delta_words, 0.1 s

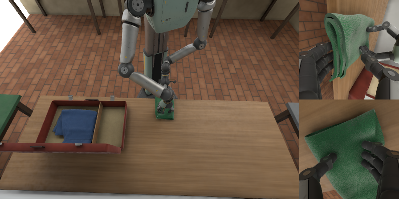R 130 1068 540, -1 100 -3, -96 0 30, 50, tips 0 -35 145, 23 33 146, 0 33 146, -23 33 147. L 133 1062 681, -4 53 -85, -2 -85 -53, 49, tips 0 34 145, 23 -33 147, 0 -34 147, -23 -33 146. Base. Camera 1100, 1 86 51, 100 -1 0

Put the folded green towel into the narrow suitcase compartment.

R down 1 near 1 tipaway 0 open 1t500499499i500500501m500500501r500500500 L left 1 up 1 near 8 close 8t500495500i500505500m500505500r500505500 B500500500
